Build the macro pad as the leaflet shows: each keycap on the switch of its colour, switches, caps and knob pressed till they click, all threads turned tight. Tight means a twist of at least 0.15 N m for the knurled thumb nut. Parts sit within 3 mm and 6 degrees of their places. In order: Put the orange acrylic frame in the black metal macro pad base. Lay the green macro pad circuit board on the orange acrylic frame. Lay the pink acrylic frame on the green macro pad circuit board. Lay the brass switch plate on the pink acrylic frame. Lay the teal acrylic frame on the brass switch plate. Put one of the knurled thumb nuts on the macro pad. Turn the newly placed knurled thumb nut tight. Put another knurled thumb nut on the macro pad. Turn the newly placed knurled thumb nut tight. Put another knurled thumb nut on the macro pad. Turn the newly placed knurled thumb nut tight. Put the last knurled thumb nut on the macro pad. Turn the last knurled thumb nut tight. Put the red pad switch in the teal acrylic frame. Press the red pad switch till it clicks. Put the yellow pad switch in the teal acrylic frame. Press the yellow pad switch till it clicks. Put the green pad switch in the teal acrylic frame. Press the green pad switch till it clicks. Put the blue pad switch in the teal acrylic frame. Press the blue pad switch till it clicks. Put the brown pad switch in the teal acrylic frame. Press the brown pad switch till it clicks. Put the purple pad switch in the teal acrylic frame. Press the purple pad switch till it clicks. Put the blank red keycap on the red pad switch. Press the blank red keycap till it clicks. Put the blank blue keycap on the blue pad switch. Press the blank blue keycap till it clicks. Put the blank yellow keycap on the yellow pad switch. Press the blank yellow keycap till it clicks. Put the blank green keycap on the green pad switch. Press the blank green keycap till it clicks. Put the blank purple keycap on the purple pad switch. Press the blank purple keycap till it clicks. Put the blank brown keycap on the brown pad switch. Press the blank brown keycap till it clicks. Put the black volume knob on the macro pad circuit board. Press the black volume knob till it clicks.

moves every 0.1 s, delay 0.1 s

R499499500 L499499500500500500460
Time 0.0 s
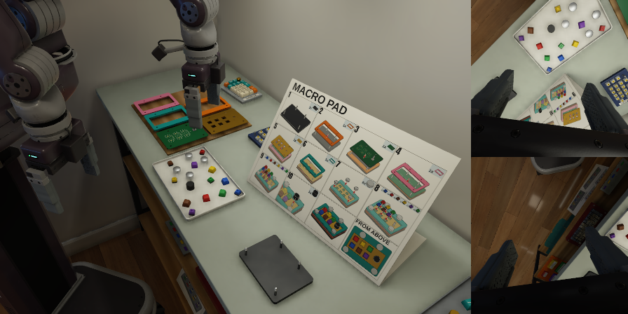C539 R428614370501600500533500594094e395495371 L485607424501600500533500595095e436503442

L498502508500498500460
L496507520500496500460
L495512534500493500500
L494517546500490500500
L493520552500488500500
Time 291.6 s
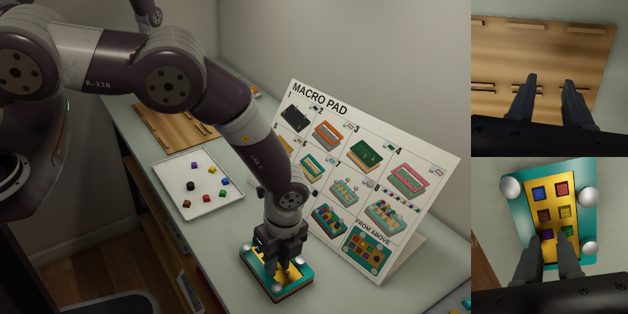C539 R522660359500600500586500551023e480548355 L438641522500600500459500591036e419522494

R497486502500497500500
R494475507500492500500
R482480524500483500500
R469491541500474500500
R464497549501470500500
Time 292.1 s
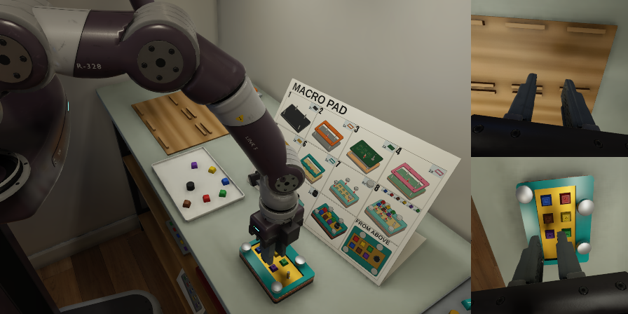C539 R517653367500600500575500566023e476538362 L438641521500600500459500591036e419522494

R463499550501470500500
R463500550500469501500
R463500550500469501500
R462499550501469501500
R462500549501469501500
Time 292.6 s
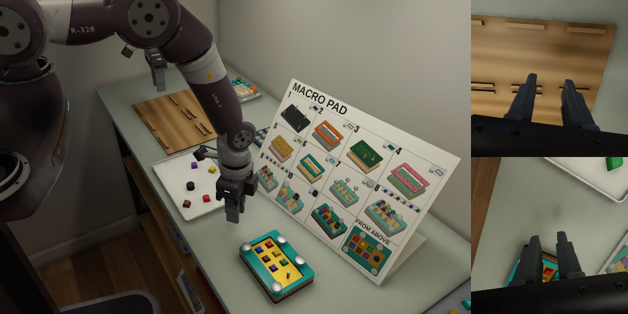C539 R498652394501600499527501596023e466534381 L438641522500600500459500591036e419522494

R464506547501469501500
R469512543501471501500
R479519529501478500500
R489522513501487500500
R496515504501494501500
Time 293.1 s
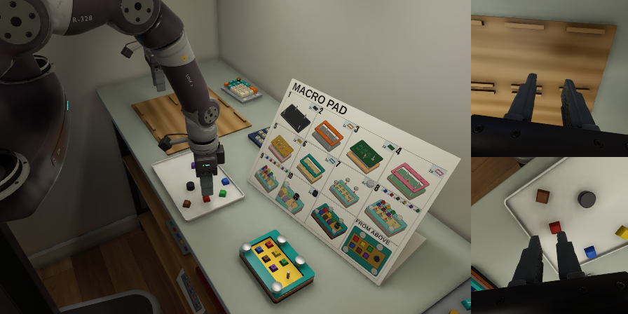C539 R482659415500600499478501598023e459540395 L438642522500600500459500591036e419522494

hold
R499500499501500500500
hold
hold
R499505499500500500503
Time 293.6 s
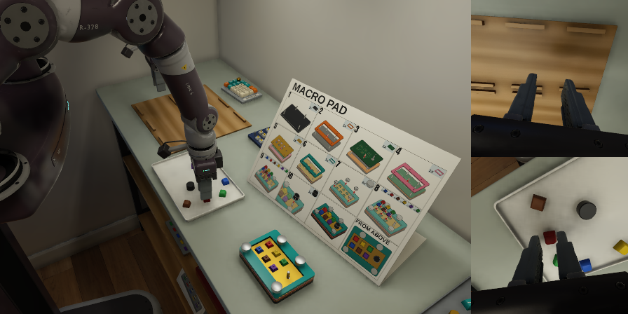C539 R482661416500600500475500597023e459542395 L438641522500600500459500591036e419522494

R499510499
R499511499
R500510499
R499506499
hold
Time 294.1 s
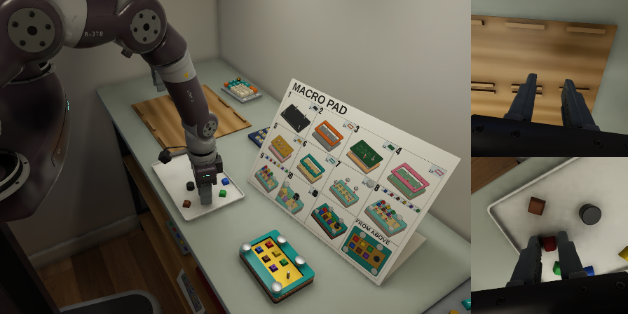C539 R482667416500600500475500597026e460546396 L438641522500600500459500591036e419522494

hold
hold
R500499498500500500488
hold
hold
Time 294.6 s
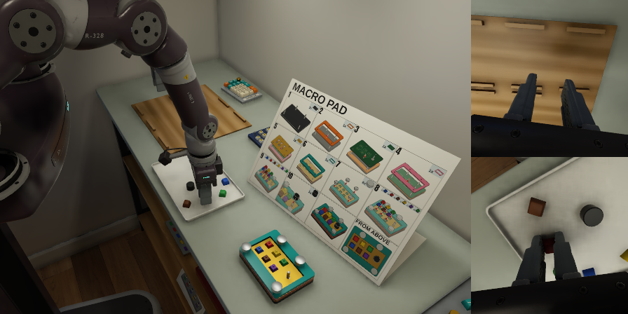C539 R482667416500600500475500597017e460546396 L438641522500600500459500591036e419522494

hold
R500491498500499499500
R502478496
R510469488500497500500
R522467475500493501500
R532474464500491501500
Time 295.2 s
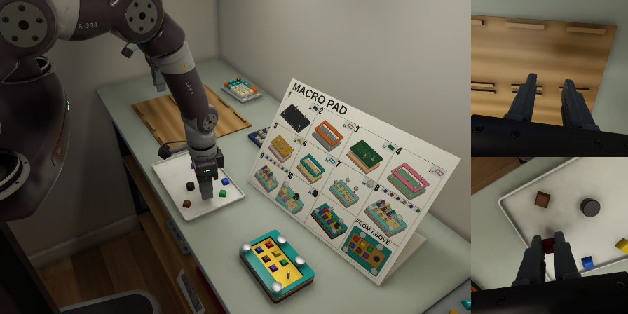C539 R485657413501600500471500596017e461536390 L438642522500600500459500591036e419522494

R539488457500492500500
R542497453500492500500
R543500452499492500500
R542500453499492499500
R541500454500492499500
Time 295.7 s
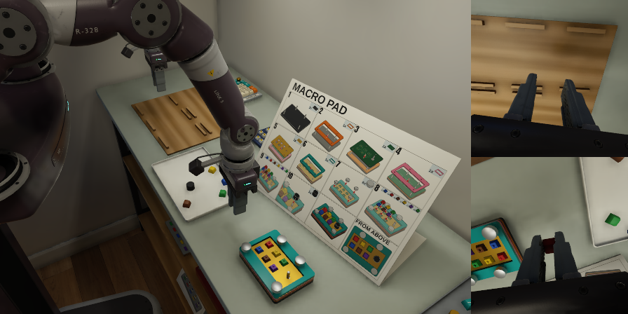C539 R507652389499600501457499590017e473537373 L438641522500600500459500591036e419522494

R533504462500493499500
R521513475499495499500
R509514488
R502508496
R500501499
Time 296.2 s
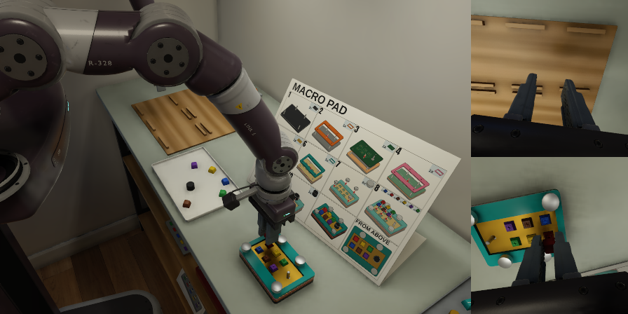C539 R520657375500600500449500586017e478544365 L438641522500600500459500591036e419522494

hold
hold
R499504499
R499508499
R499508499
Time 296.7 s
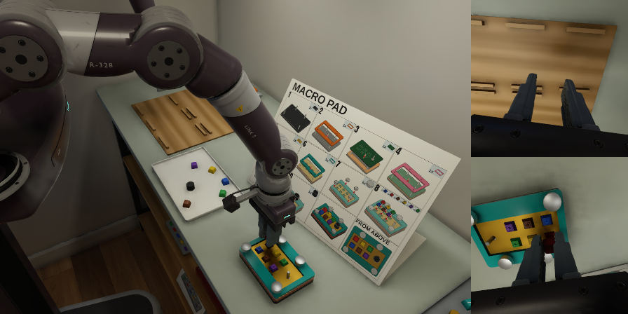C539 R520658375500600500449500586017e478546365 L438641522500600500459500591036e419522494

R500505499
R500504499
R500503499
hold
R501501500
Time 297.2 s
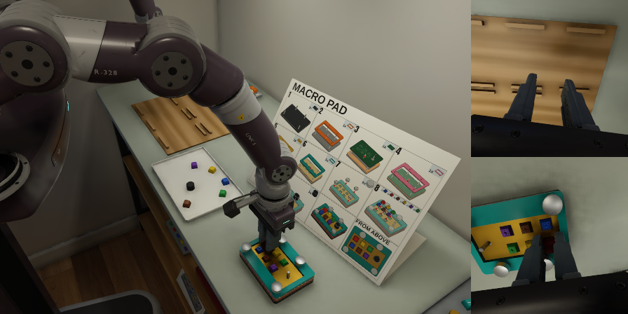C539 R520661375500600500449500586017e479548366 L438641522500600500459500591036e419522494

R500501500
hold
R499500500501500500500
hold
R499500499
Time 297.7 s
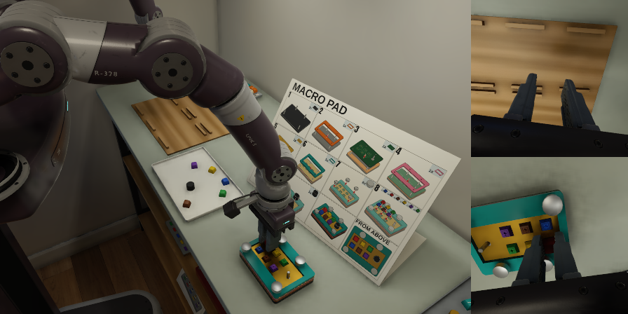C539 R520661375500600500449500586017e479548366 L438641522500600500459500591036e419523494

R499499498
hold
R500500499
hold
hold
